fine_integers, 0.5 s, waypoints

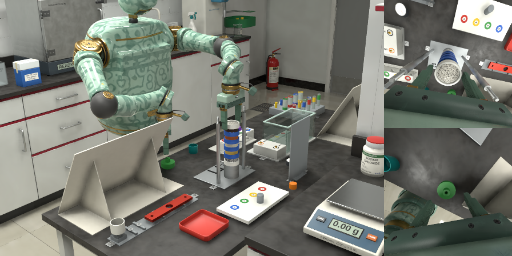R 316 -86 89, 1 -1 -100, 72 -70 1, 75. L 575 8 224, 1 1 -100, 2 -100 -1, 70. Base. Camera 1543 -1234 794, -64 68 -35, 73 68 -3
31623,-8606,8852,28840,12167,58,7487,57510,776,22398,-31356,-255,-134,6994,0,0,0

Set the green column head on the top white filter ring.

31637,-8147,5710,28735,12419,51,7487,56868,1081,25158,-31354,-389,-124,5494,1,20,-2
